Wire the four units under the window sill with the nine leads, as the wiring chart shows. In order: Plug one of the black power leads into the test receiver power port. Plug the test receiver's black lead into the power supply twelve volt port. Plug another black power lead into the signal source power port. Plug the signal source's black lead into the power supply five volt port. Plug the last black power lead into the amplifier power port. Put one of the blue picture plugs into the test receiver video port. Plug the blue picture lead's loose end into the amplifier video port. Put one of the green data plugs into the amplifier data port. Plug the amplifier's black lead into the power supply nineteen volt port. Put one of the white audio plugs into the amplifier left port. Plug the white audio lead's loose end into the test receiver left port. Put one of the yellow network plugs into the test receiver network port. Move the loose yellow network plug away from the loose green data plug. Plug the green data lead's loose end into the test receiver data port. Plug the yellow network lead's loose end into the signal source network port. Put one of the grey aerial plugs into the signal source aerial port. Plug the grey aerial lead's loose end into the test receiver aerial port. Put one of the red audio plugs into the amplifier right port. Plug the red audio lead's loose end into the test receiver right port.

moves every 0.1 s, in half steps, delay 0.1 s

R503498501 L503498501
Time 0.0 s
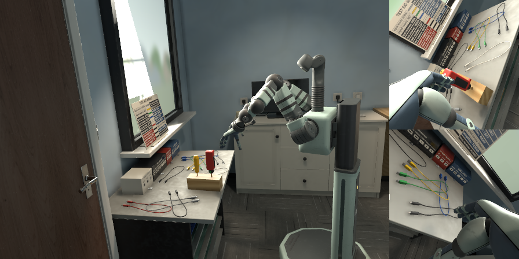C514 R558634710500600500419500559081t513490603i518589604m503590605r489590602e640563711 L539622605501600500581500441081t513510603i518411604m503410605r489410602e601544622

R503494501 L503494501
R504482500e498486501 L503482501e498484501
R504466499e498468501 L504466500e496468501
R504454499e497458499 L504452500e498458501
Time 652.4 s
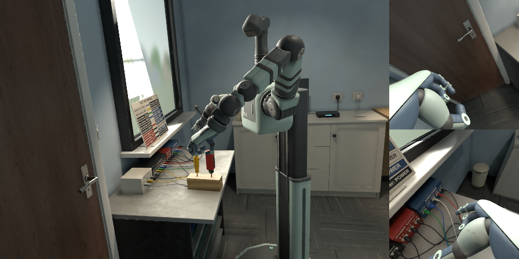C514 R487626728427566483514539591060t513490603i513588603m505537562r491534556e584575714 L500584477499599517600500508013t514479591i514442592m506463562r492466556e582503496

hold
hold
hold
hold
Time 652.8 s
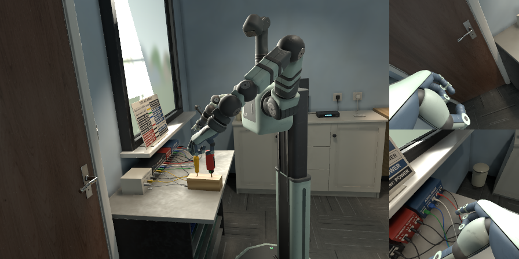C514 R487626728427566483514539591061t513490603i513589604m505537562r491534556e584575714 L500584477499599517600500508013t514479591i514442592m506463562r492466556e582503496

hold
hold
hold
hold
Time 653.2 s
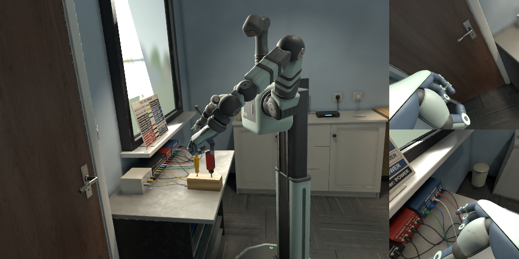C514 R487626728427566483514539591061t513490603i513589604m505537562r491534556e584575714 L500584477499599517600500508013t514479591i514442592m506463562r492466556e582503496

hold
hold
hold
hold
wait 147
done
